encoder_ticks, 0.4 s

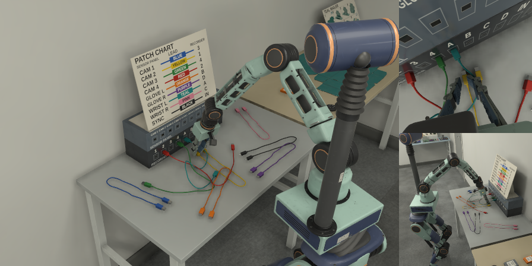R joints 0 46 22 102 -59 22 62, 613 150 33, 37 2 -93, 6 -100 0, 26. Torso joints 330. Base. Camera -663 937 1149, 70 -44 -57, -53 -85 0
2048,2571,2298,3205,1374,2303,2758,26,330,0,0,2048

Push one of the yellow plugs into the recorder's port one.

2057,2570,2308,3202,1387,2311,2747,24,330,0,0,2048
